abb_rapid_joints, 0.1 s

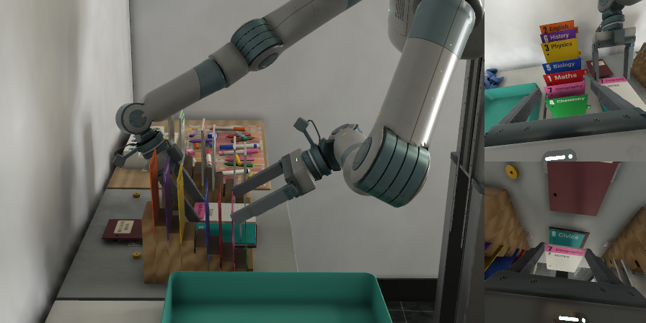R joints 56 -12 -60 17 62 -97 29, 569 8 73, -53 2 -84, -4 -100 0, 104. L joints 31 45 -96 129 -33 -87 97, 471 191 165, 86 0 -50, 0 -100 0, 128. Torso joints 898. Base. Camera 480 1567 760, -1 -94 -34, -100 1 1
T_ROB_R: MoveAbsJ [56.5,-11.6,-60.5,17.5,62.2,-96.7,28.9], vmax, fine, tool0;
T_ROB_R: g_MoveTo 103.9;
T_ROB_L: MoveAbsJ [30.7,45.1,-95.9,128.5,-33.4,-86.5,96.9], vmax, fine, tool0;
T_ROB_L: g_MoveTo 127.8;
Set_torso [898.0];
Set_base [0.0,0.0,0.0];

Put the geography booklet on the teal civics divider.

T_ROB_R: MoveAbsJ [57.7,-14.6,-57.7,9.9,59.3,-94.6,25.0], vmax, fine, tool0;
T_ROB_R: g_MoveTo 95.9;
T_ROB_L: MoveAbsJ [30.8,45.2,-96.0,128.7,-33.3,-86.6,96.9], vmax, fine, tool0;
T_ROB_L: g_MoveTo 128.0;
Set_torso [896.7];
Set_base [0.1,0.0,0.0];
